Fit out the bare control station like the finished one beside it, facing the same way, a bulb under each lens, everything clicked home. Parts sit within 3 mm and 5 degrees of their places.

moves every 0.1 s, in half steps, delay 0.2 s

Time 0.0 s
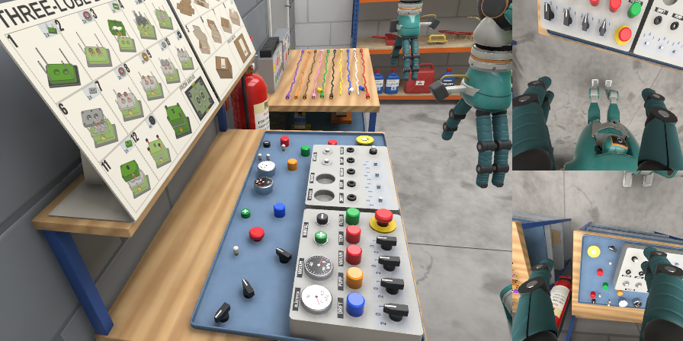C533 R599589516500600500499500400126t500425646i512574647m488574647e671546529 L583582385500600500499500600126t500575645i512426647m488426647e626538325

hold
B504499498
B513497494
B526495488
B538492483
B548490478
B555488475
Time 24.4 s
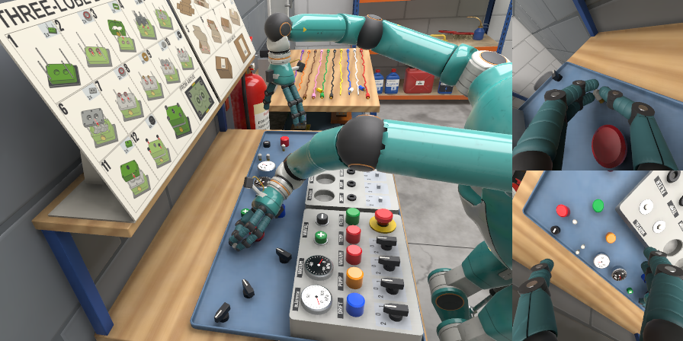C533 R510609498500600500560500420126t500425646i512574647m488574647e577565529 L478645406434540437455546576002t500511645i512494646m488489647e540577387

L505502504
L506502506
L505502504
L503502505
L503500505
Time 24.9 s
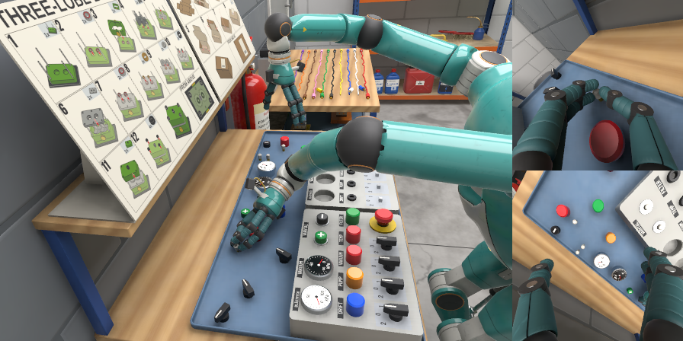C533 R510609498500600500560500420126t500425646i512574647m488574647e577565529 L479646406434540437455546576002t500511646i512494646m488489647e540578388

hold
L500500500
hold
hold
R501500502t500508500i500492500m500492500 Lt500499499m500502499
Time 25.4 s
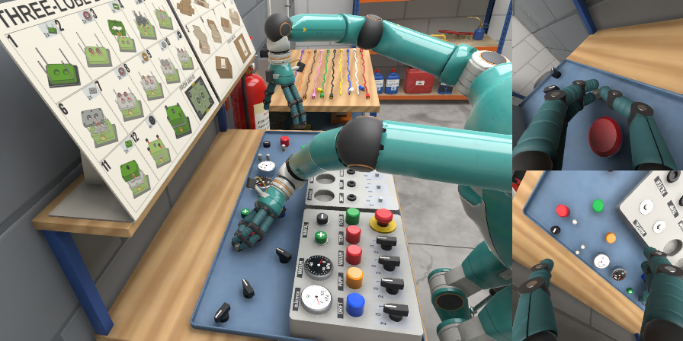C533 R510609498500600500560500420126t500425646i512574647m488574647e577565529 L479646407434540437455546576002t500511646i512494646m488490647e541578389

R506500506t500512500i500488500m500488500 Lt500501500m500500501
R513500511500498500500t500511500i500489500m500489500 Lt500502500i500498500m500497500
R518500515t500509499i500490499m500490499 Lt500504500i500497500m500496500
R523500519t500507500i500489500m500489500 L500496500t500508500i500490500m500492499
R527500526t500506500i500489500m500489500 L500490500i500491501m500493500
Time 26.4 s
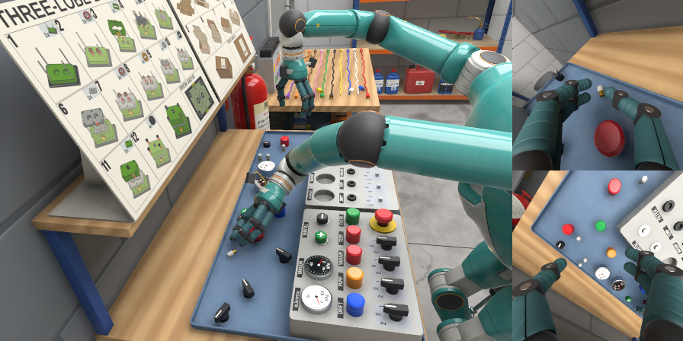C533 R521609507499600500562500421082t500446646i512546647m488546647e586564539 L479642407434542437456546577019t500519645i512483646m488483646e541575388

R536500532t500509500i500488500m500488500 L499492498518512471500
R536500532500496500500t500509500i500488500m500488500 L498492497520512467500
R537500531500496500500t500509500i500488500m500488500 L498490497523512468500
R537500531500496500500t500511500i500487500m500487500 L498490497522514466500t500497499i500502499m500502499
R537500531500494500500t500512500i500489500m500489500 L497492495522514466500t500498500i500501500m500502500
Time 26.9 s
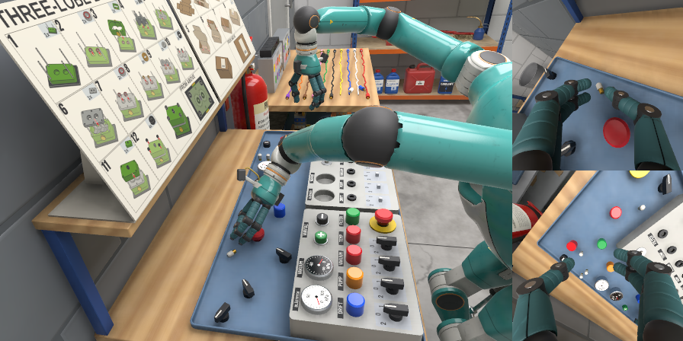C533 R531609516500600500565500424054t500458646i512529647m488529647e596564548 L479641407442565451474542587019t500519645i512483647m488482646e540568377

R536500532500494500500t500512500i500494500m500494500 L497494495522512466500t500497499i500502499
R536500532500494500500t500513500i500496500m500496500 L497496495522512466500i500501500m500501500
R538500533500494500500t500513500 L495496496521512469500t500501500i500499500m500499500
R537500531499494498500t500509497i500491497m500491497 L495498496521512469500t500501501i500500501m500500501
R536500532499496498500t500503500i500499500m500499500 L496500498522512466500
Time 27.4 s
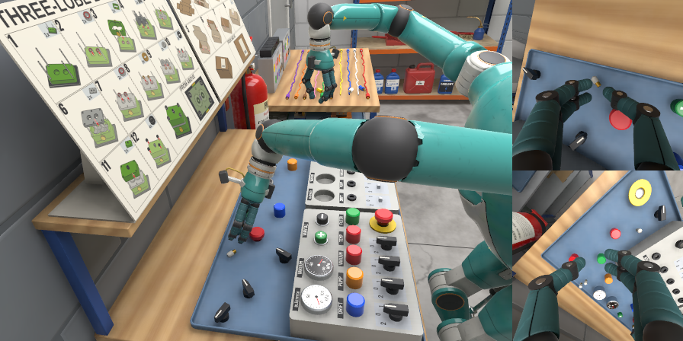C533 R541609524499600500569501427025t500475646i512518647m488518647e608564554 L479639406462588473497528596015t500516645i512484646m488484646e541566363

R536500532502496499500t500502500 L495498496520514467500
R536500532500494500500i500503501m500503501 L497500495520514467500
R537500531 L498500497519512470500
R537502531500496500500 L497500499514510477500
R536504532502496499500 L497500499510506485500
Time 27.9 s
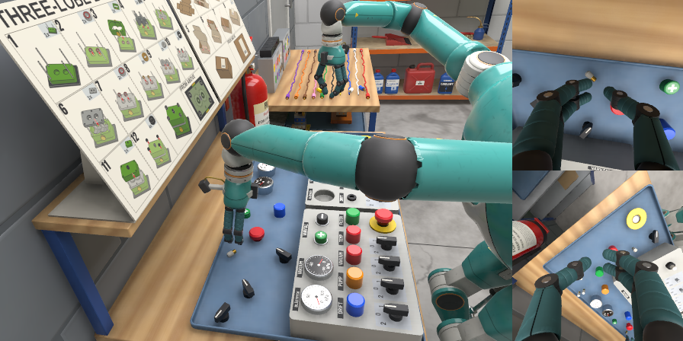C533 R552609533499600500572500431016t500482646i512515647m488515647e620565559 L478639406490599495515507599016t500517646i512484647m488484647e540571359

R536504532502496499500 L499500498504502491500
R537504531
R537504531500498500500
R537506531
R534506529500498500500
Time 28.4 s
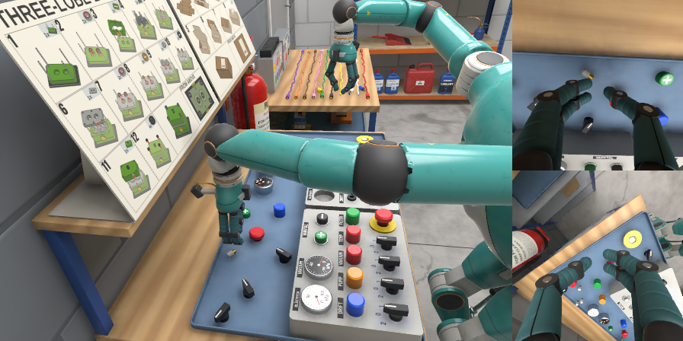C533 R562610542499600501574501433016t500483646i512516647m488516647e632565562 L478639406501600501519499598016t500517646i512484647m488484647e539575362

R530504526
R525502522500498500500
R519502516
R512502512
R507502508
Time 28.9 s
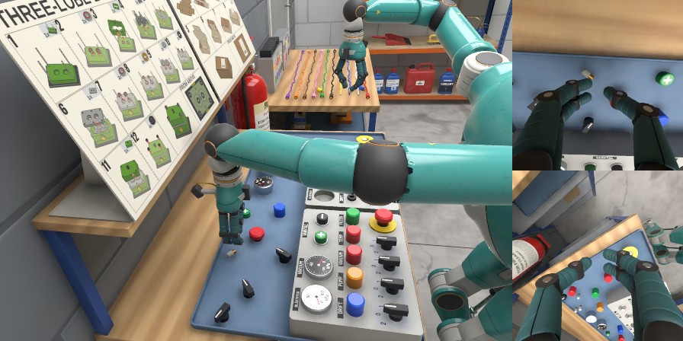C533 R571611549499600500575501434016t500483646i512516647m488516647e643565562 L478639406500600501519499598016t500517646i512484647m488484647e539575362

hold
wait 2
Lt500503501i500497501m500497501
Lt500515504i500485503m500484503
Lt500533506i500462504m500471504
Lt500541503i500457502m500458502
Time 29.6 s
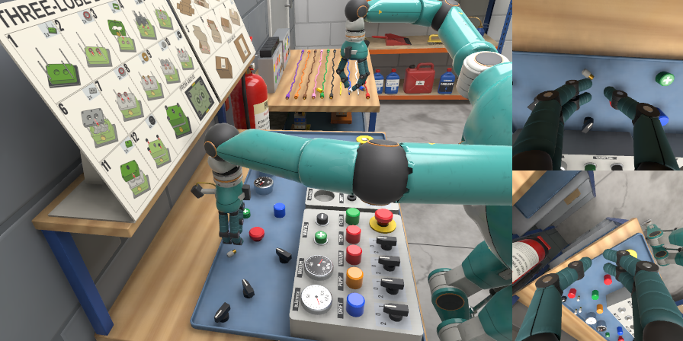C533 R572612550499600500575501434016t500483646i512516647m488516647e645565562 L478639406500600501519499598018t500518646i512483647m488483648e539575362

Lt500538499i500464499m500463499
Lt500526496i500479497m500475497
Lt500517495i500484496m500483496
Lt500510496i500488496m500487496
Lt500506497i500491497
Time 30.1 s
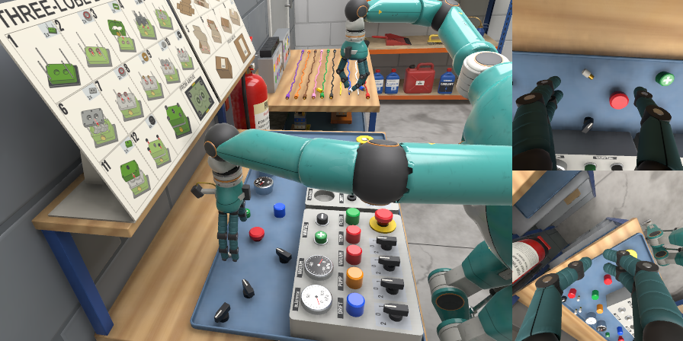C533 R572612550499600500575501434016t500483646i512516647m488516647e645565562 L478639406500600501519499598113t500567649i512436650m488437650e539575362

Lt500495499i500506499m500506499
Lt500489500i500511500m500511500
Lt500487500i500512500m500511500
Lt500490499i500510499m500510499
L497500499501498502500t500494499i500511499m500510499
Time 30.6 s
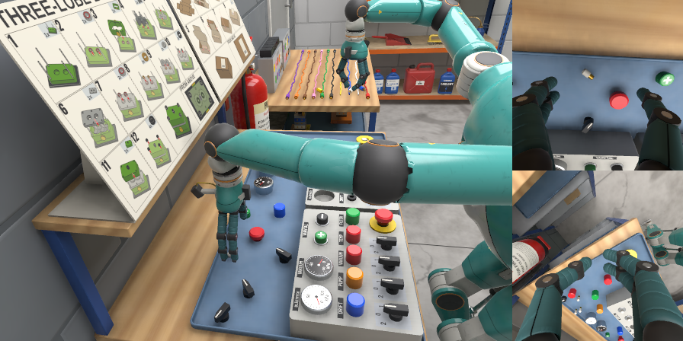C533 R572612550499600500575501434016t500483646i512516647m488516647e645565562 L478639406500600501519499598112t500566646i512436647m488437647e539575362

Lt500495500i500511500m500511500
L498500497500498500500t500495500i500512500m500512500
L498500497500498500500t500493500i500513495m500512496
L497500499498496501500t500492500i500512492m500512493
L497500499t500492500i500513485m500513486
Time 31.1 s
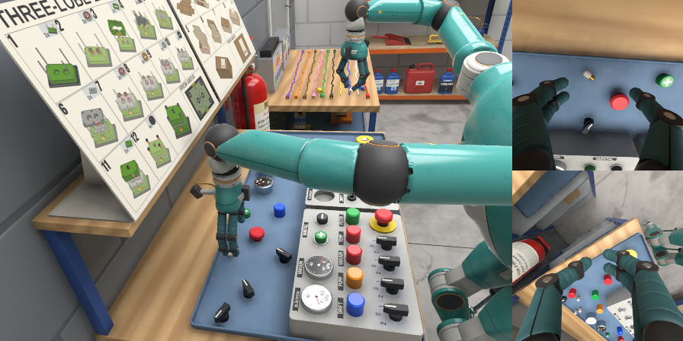C533 R572612550499600500575501434016t500483646i512516647m488516647e645565562 L478639405500600501517499598086t500555646i512452646m488452647e539575362

L496500498501496502500t500492497i500511488m500512487
L495500496501496502500t500491494i500511492m500511491
L497500495500496500500t500491491i500510497m500510496
L496500498498494501500t500489488i500510499m500509499
L496500498499494503500t500489489i500506500m500506500
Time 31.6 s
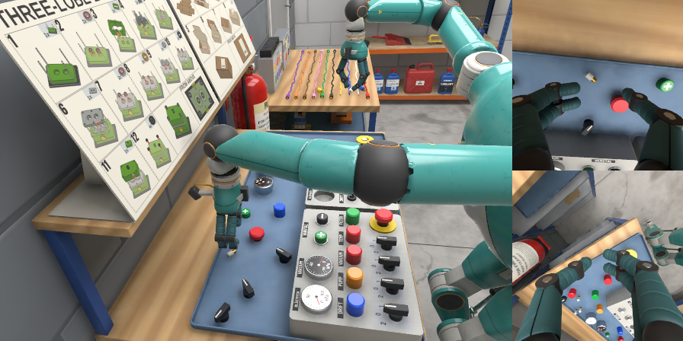C533 R572612550499600500575501434016t500483646i512516647m488516647e645565562 L477639405499600501514499599054t500543642i512471631m488471631e539575362

L495500496499494503500t500490493i500505500m500505500
L494500494501494502500t500493496i500505500m500505500
L492500495501494502500t500494499
L494500494499494503500t500495500
L495500496498494501500t500493500i500501500m500502500
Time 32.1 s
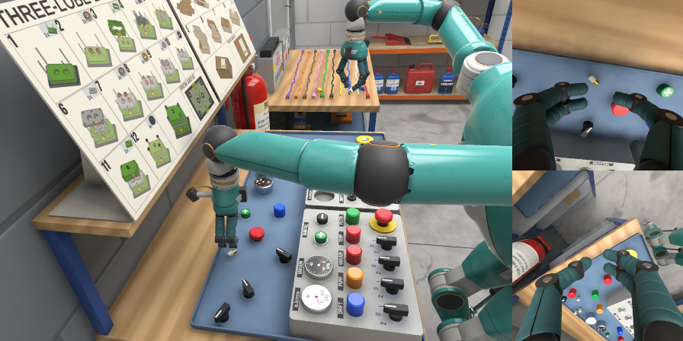C533 R572612550499600500575501434016t500483646i512516647m488516647e645565562 L475639404497600501508500600030t500528630i512481631m488480631e539575362

L493500497498492501500
L493500497501492502500t500495500
L494500494501494502500t500500499i500501499m500501499
L494500494499496503500t500500499m500501499
L495502496499496503500i500501500
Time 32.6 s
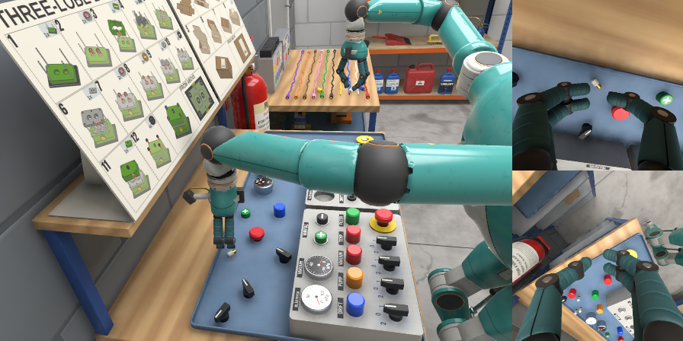C533 R572612551499600500575501434016t500483646i512516647m488516647e645565562 L474639402495600500501500600020t500520630i512483631m488483631e539575362

L496500498501494502500t500498500i500499500m500499500
L498500497t500498501
L496502498500496500500
L496502498500496500500
L499502498498496501500
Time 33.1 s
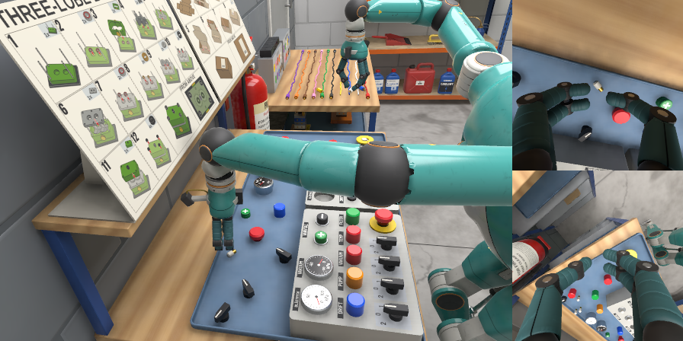C533 R572612550499600500575501434016t500483646i512516647m488516647e645565562 L472639401494600500497500600020t500519629i512482630m488482630e539575361

L498502497
L497500499501498502500
L497502499
hold
hold
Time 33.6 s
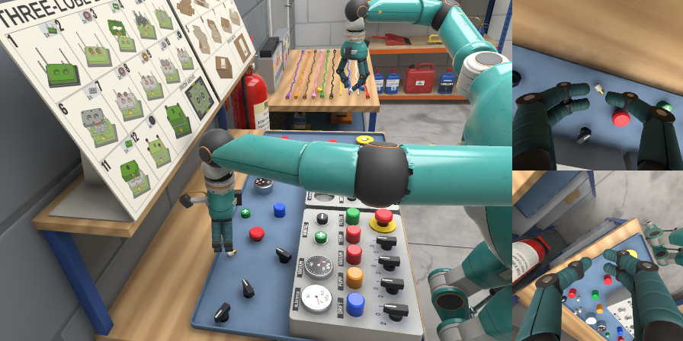C533 R572612550499600500575501434016t500483646i512516647m488516647e645565562 L472639401493600500494500600019t500519630i512482630m488482630e539575362

L500500500500498500500
hold
hold
L500518500
L500538500
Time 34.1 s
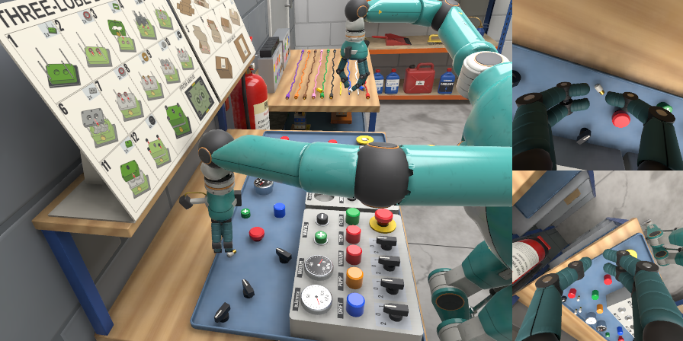C533 R572612550499600500575501434016t500483646i512516647m488516647e645565562 L471640401493600500493500600019t500519630i512482630m488482630e539576361

L500544500
L500540500
L500530500498500501500
L500522500
L500516500
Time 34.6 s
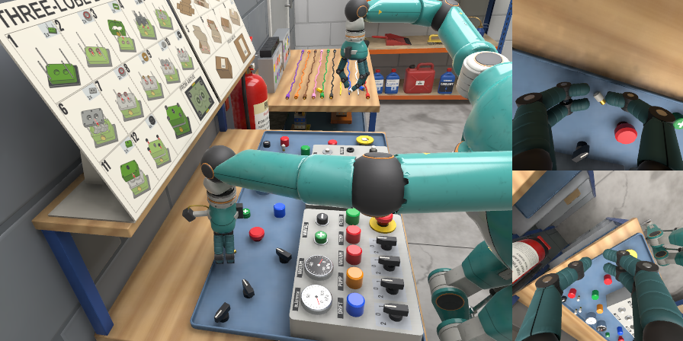C533 R572612550499600500575501434016t500483646i512516647m488516647e645565562 L471649401493600499493500600019t500519630i512482630m488482630e538580362

L500510500
L500504500
hold
hold
Lt500496500i500504501m500504501
Lt500495500
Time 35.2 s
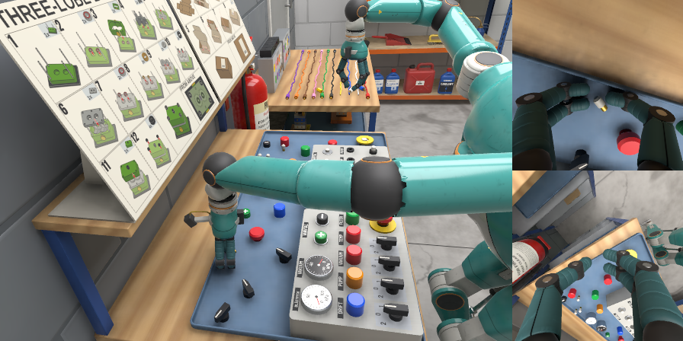C533 R572612550499600500575501434016t500483646i512516647m488516647e645565562 L471652400493600499493501600019t500519630i512482630m488482630e538582362

Li500505500m500505500
Lt500496500i500505500m500505500
Lt500497500i500506500m500505500
Lt500497500i500505500m500505500
Lt500502500i500505500m500500499
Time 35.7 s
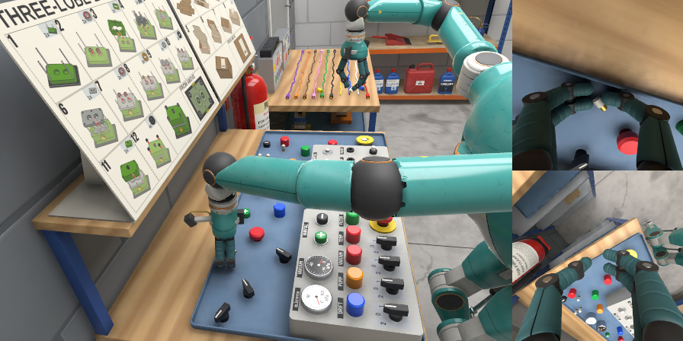C533 R572612550499600500575501434016t500483646i512516647m488516647e645565562 L471652401493600499493501600009t500514630i512487631m488487631e538582362

L500502500i500506499
Lt500499499i500501499m500502499
L500502500t500496498i500501499m500504499
L500502500i500500499
L500504500t500496498m500504499
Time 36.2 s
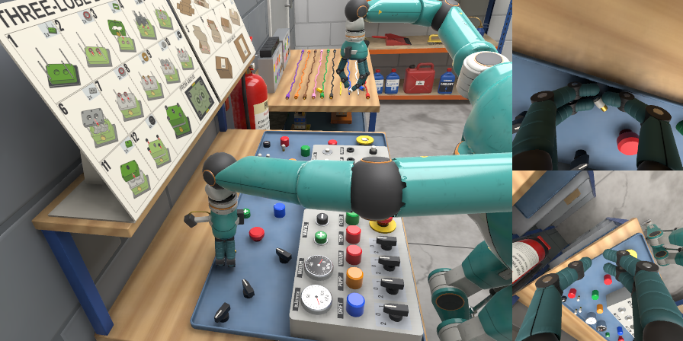C533 R572612550499600500575501434016t500483646i512516647m488516647e645565562 L471652400493600499493501600005t500514630i512494630m488489630e538582362

hold
hold
R500500500
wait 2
L504502500
L510500501
L514500501
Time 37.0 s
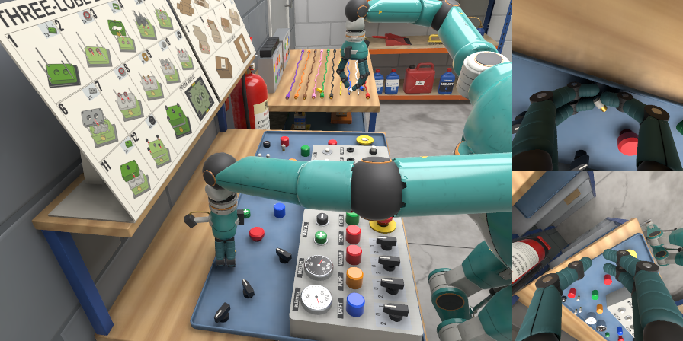C533 R572612550499600500575501434016t500483646i512516647m488516647e645565562 L471652400493600499493501600003t500512629i512494630m488489630e538582362

L515500498
L511502498
L506502499t500498500
Lt500499500m500501500
Lt500501500i500499500m500499500
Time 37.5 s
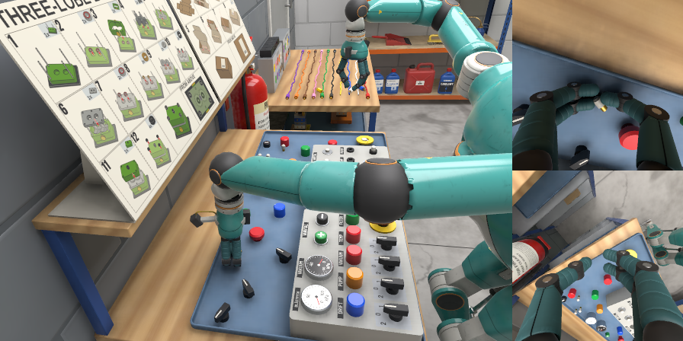C533 R572612550499600500575501434016t500483646i512516647m488516647e645565562 L475652400493600499493501600003t500512629i512494630m488490630e539580358

Lt500502499i500497500m500497500
Lt500504499i500496500m500496500
Lt500505500i500495500m500495500
Lt500505501i500492501m500494501
Lt500502501m500494501
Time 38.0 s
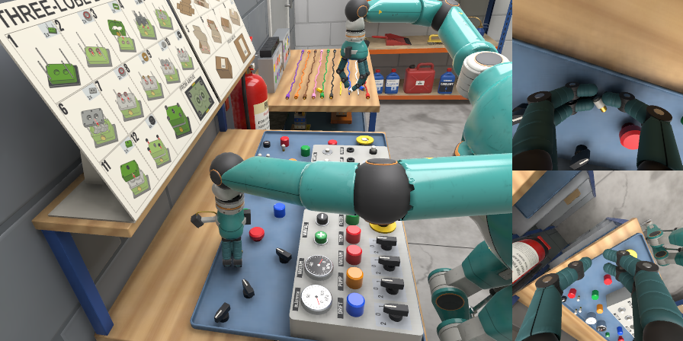C533 R572612550499600500575501434016t500483646i512516647m488516647e645565562 L475653400493600499493501600008t500515629i512491630m488488630e539580358

Lm500495501
Lm500496501
L500502500502498499500
L500502500502490496500
L499502498502480492500
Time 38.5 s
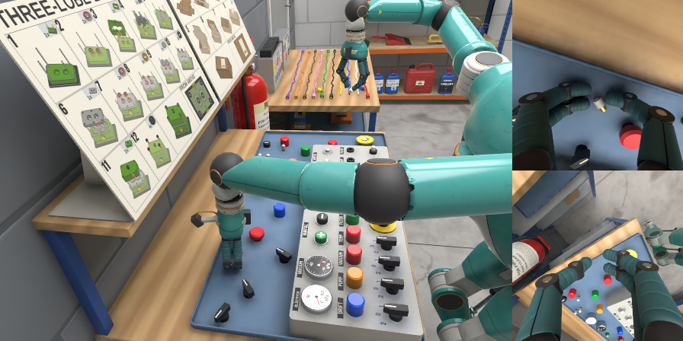C533 R572612550499600500575501434016t500483646i512516647m488516647e645565562 L475652400493600499493501600017t500518629i512484631m488482630e539580358

L499502498502476492500m500498501
L499502498502476492500m500499501
L500502500501484495500
Lm500501501
hold
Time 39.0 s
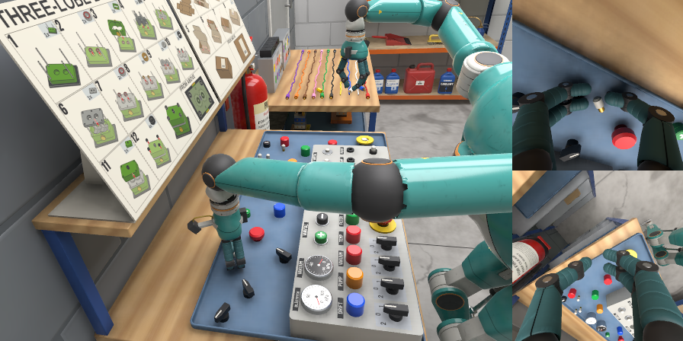C533 R572612550499600500575501434016t500483646i512516647m488516647e645565562 L475652400500600500475500597018t500518630i512484631m488481631e538582361

hold
L500502500t500495500i500505500m500505500
hold
Li500505500m500505500
Lt500497500i500505500m500505500
Lt500497500i500505500m500505500
Lt500497500i500505500m500505500
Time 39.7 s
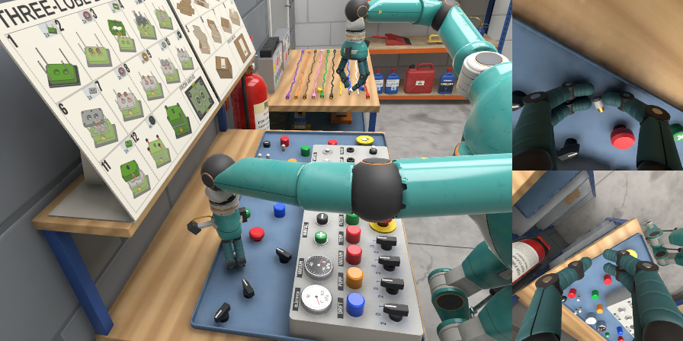C533 R572612550499600500575501434016t500483646i512516647m488516647e645565562 L475652400500600500474500596010t500514630i512488631m488485631e538582362

Lt500499500i500505500m500502500
Lt500500499i500500499m500501499
Lt500498498i500500499m500502498
hold
Lt500497498i500502499m500504499
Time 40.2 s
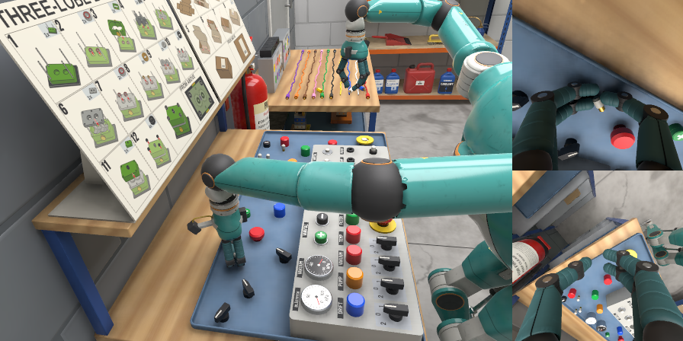C533 R572612550499600500575501434016t500483646i512516647m488516647e645565562 L475652400500600500474500597004t500512630i512494631m488488631e538582362

Lt500497499
hold
hold
hold
L500494500
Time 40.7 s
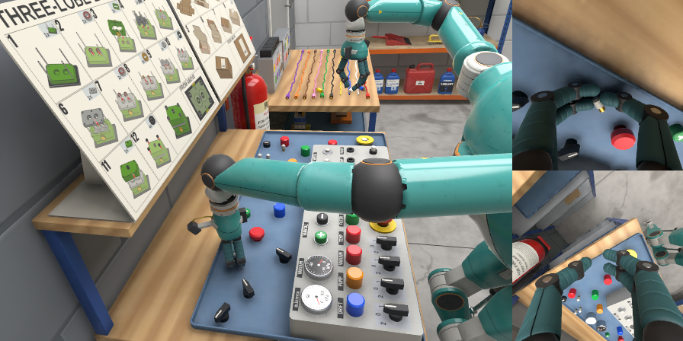C533 R572612550499600500575501434016t500483646i512516647m488516647e645565562 L475653400500600500474500597002t500511629i512495629m488489630e538582361

L500488500
L500482500
L500482500
L500486500499500505500
L501494502494502513500
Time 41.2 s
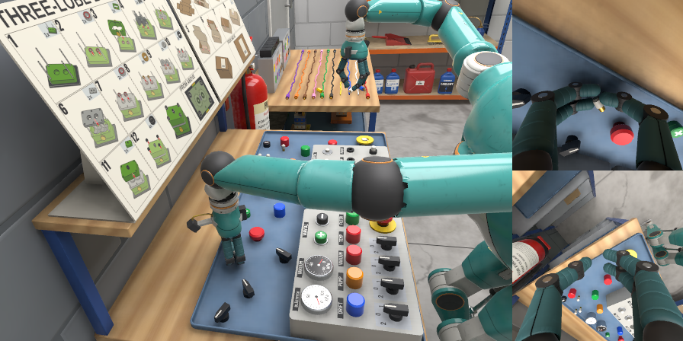C533 R572612550499600500575501434016t500483646i512516647m488516647e645565562 L475650400500600500474500597002t500511629i512495629m488489631e538581361

L502496503486502520500
L503494505481502527500
L504490507479504531500
L504490507478504529500
L502490508476502531500
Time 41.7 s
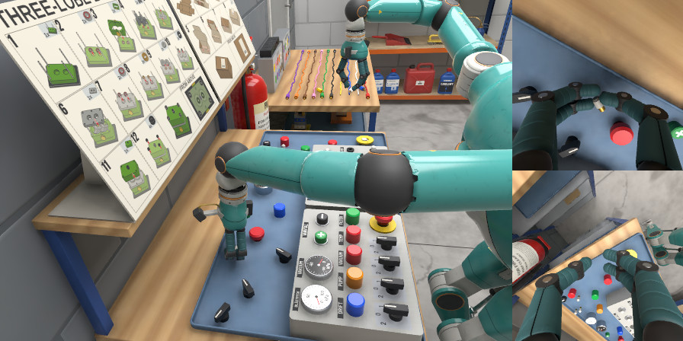C533 R572612550499600500575501434016t500483646i512516647m488516647e645565562 L475648400485598491475505597002t500511629i512495629m488489631e540576358

L503492510476502531500
L503494510475502529500
L503498510473500528500
L503500510473500528500
L503502510472500526500
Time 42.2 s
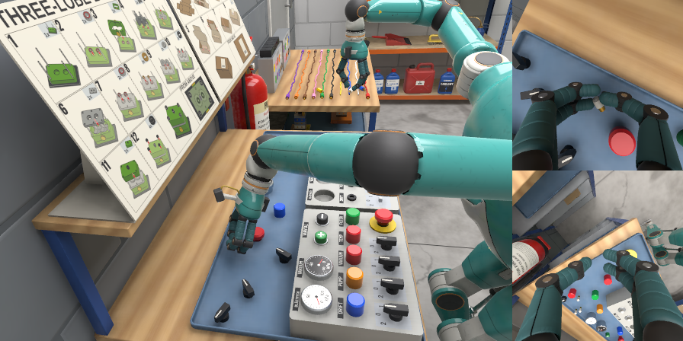C533 R572612550499600500575501434016t500483646i512516647m488516647e645565562 L475645402457586471474519595002t500511629i512495629m488489631e540569361

L502502508472498526500
L502504508472498526500m500505498
L501504506470496525500
L500504504471496522500
L500502504480496517500
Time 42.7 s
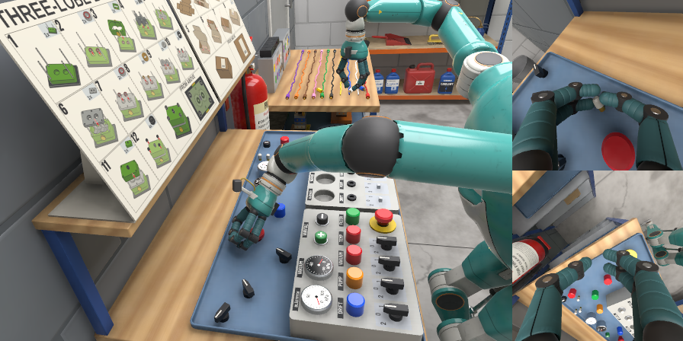C533 R572612550499600501575501434016t500483646i512516647m488516647e645565562 L476645404438561451466535587002t500511629i512495629m488489631e540571374

L501502502486498511500
hold
L500502500498500501500
hold
L500500500
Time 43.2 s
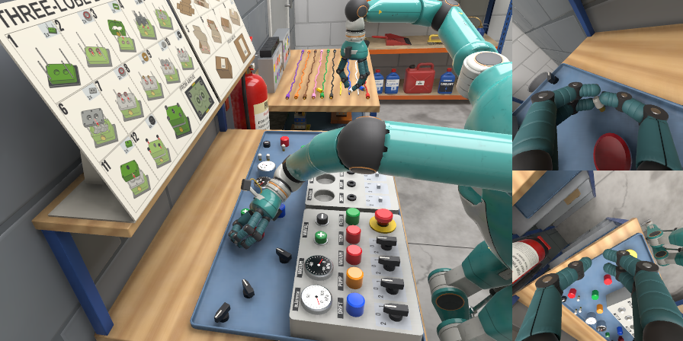C533 R572612550499600501575501434016t500483646i512516647m488516647e645565562 L476645404432543440458544579002t500511629i512495629m488489631e540576384

L500500500
L500504500t500498500m500504498
L500510500
L500512500t500499500
L500510500i500500501
L503506501m500503498
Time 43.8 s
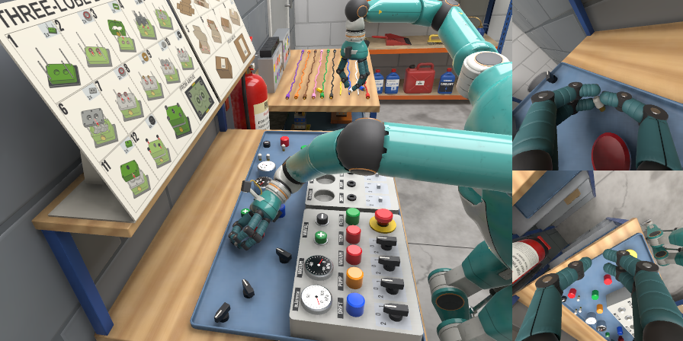C533 R572612550499600500575501434016t500483646i512516647m488516647e645565562 L476647404432543440458544579002t500511630i512495629m488489631e540577384

L505502504
L506502506
L506502506
L506502506e502496508
L505502504e502496511
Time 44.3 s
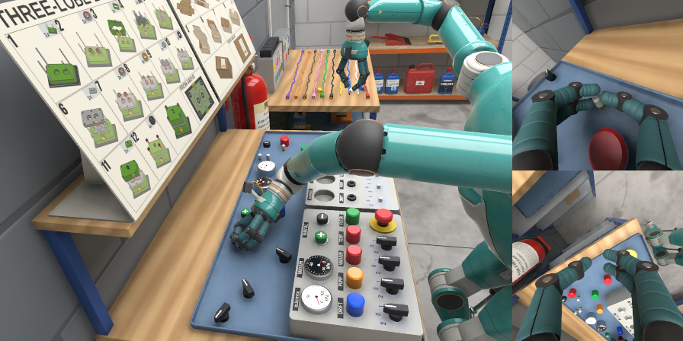C533 R572612550499600500575501434016t500483646i512516647m488516647e645565562 L477647405432543440458544579002t500512630i512495630m488489630e540578385

Lt500498499
hold
L500500500
hold
hold
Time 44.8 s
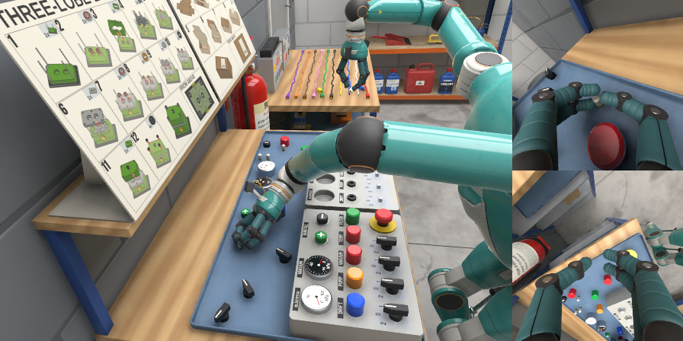C533 R572612550499600500575501434016t500483646i512516647m488516647e645565562 L477648406432543440458544579002t500512630i512495630m488489630e540577386

L503500501m500502500
Li500499500
L501500502t500499499
Lm500502499
Li500501500m500501500
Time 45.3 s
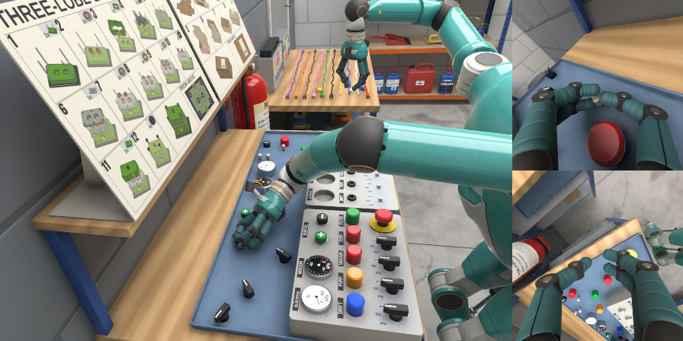C533 R572612550499600500575501434016t500483646i512516647m488516647e645565562 L478648406432543440458544579002t500511630i512495630m488489631e540577387

Lt500501500i500499500m500499500
Lt500502500i500498500m500498500
Lt500504500i500496500m500496500
Lt500505500i500495500m500495500
Lt500506500i500490500m500495499
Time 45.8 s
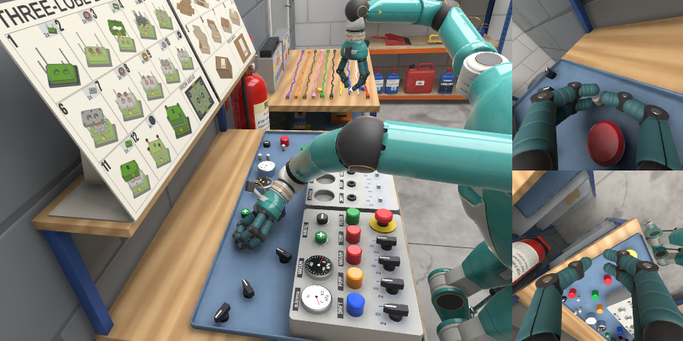C533 R572612550499600500575501434016t500483646i512516647m488516647e645565562 L478648406432543440458544579005t500513630i512494630m488488631e540577387

Lt500506500
Lt500506500m500499500
hold
hold
Lt500504501
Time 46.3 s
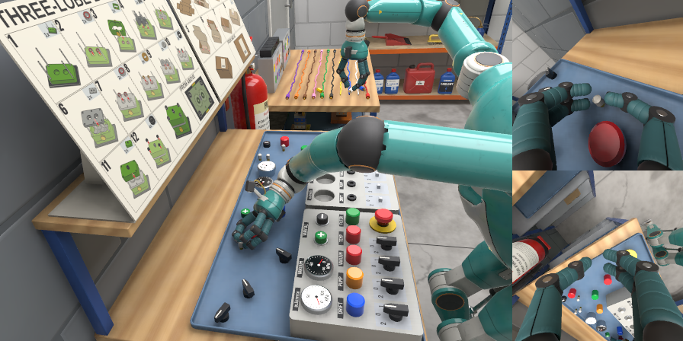C533 R572612550499600500575501434016t500483646i512516647m488516647e645565562 L478647406432543440458544579018t500518629i512483630m488483631e540577386

hold
L500500500
L500496500t500504502
L499486503
L499478503t500501501
L500484500t500497500
hold
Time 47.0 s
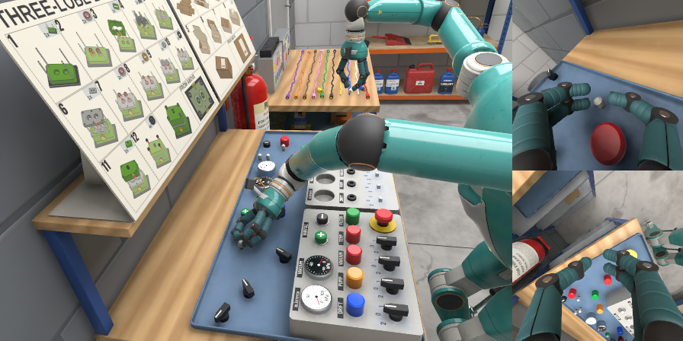C533 R572612550499600500575501434016t500483646i512516647m488516647e645565562 L478645406432543440458544579022t500522630i512483630m488483631e540576386

L499498498t500496500
Lt500498500
hold
hold
L500484500
L500472500
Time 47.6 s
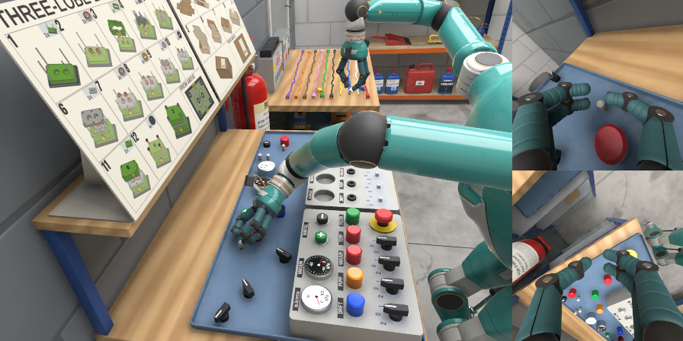C533 R572612550499600500575501434016t500483646i512516647m488516647e645565562 L478644406432543440458544579018t500518630i512483630m488483631e540574386

L500478500504502495500
L502490499507504489500
L502490499511506479500
L502488499518510471500
L502484499520512467500
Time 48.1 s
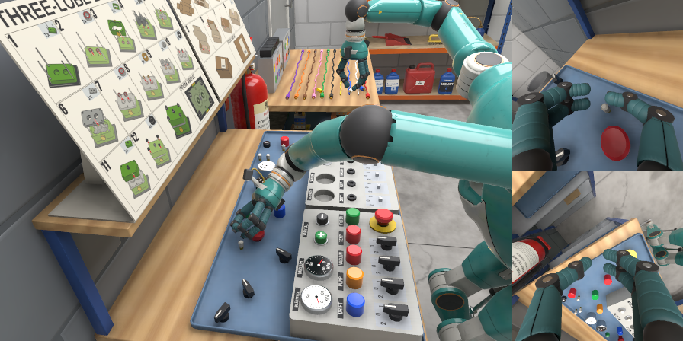C533 R572612550499600500575501434016t500483646i512516647m488516647e645565562 L478639406433547442461544581018t500518630i512483630m488483631e541570383

L502480499520514467500
L502482499520514467500
L502484499520512467500
L503488498520512467500
L503492498520512467500
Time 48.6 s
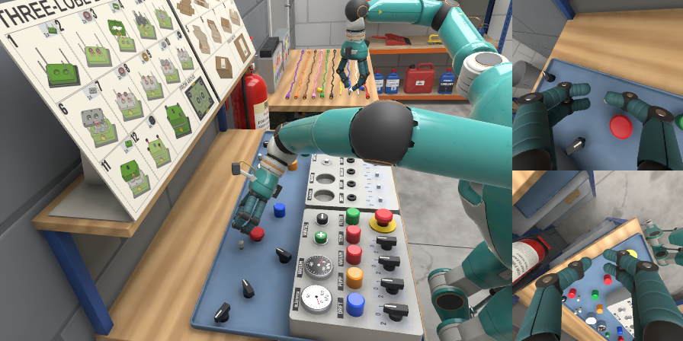C533 R572612550499600500575501434016t500483646i512516647m488516647e645565562 L479636406446574460483537591018t500518630i512483630m488483631e542563368

L502494496520512467500
L502496496520512467500
L502498499520512467500
L500500500519512465500
L499500498517512466500
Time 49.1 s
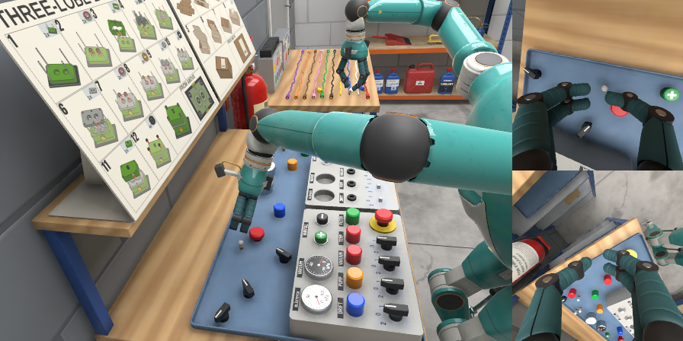C533 R572612550499600500575501434016t500483646i512516647m488516647e645565562 L480634406469593481504521598018t500518630i512483630m488483631e542564359

L499500498516512469500
L499500498514510477500
L499502498510506485500
L500500500505502492500
hold
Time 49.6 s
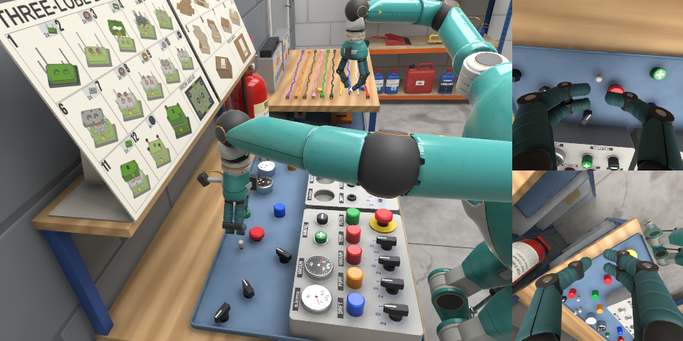C533 R572612550499600500575501434016t500483646i512516647m488516647e645565562 L481634407496600499518502598018t500518630i512483630m488483631e540570359

hold
hold
Lt500502502i500498503m500498502
Lt500514511i500486512m500486511
Lt500532517i500465518m500465517
Lt500546514i500455514m500455514
